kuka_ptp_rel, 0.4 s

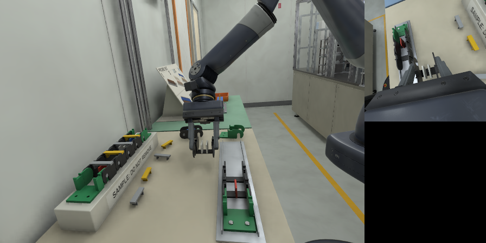R joints 24 46 83 45 65 59, 548 -56 951, 19 62 -76, 96 -30 0, 53. Torso joints 523. Base. Camera 641 441 1179, -8 -95 -30, -99 12 -11

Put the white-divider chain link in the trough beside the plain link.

PTP_REL {A1 -0.32, A2 -9.38, A3 11.09, A4 0.68, A5 -1.38, A6 -1.13}
GRIP(44.5)
